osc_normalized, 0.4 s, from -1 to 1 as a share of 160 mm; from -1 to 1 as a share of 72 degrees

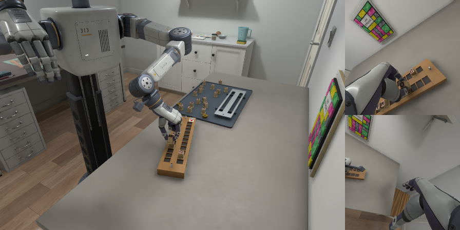R 469 -329 1261, 0 0 -100, 100 0 0, 96, tips 15 -12 123, 21 106 124, 4 106 125, -13 107 122, -28 104 102. L 587 -7 949, 0 1 -100, -84 -54 0, 5, tips 15 -34 124, 15 -61 125, 7 -45 63, -10 -42 56, -22 -42 51. Base. Camera 1046 -487 1434, -59 63 -50, 73 69 1

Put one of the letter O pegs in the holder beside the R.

[0.000, 0.000, 0.000, 0.000, 0.000, 0.000, -1.00, 0.000, 0.000, 0.000, 0.000, 0.000, 0.000, 0.000, 0.000, 0.000, 0.000, 0.000, 0.000, 0.000, 0.000, 0.000, 0.010, -0.023, -0.173, -0.005, 0.004, -0.008, 1.00, 0.000, 0.000, 0.000, 0.000, 0.000, 0.000, 0.000, 0.000, 0.000, 0.000, 0.000, 0.000, 0.000, 0.000, 0.000, 0.000, 0.000, 0.000]
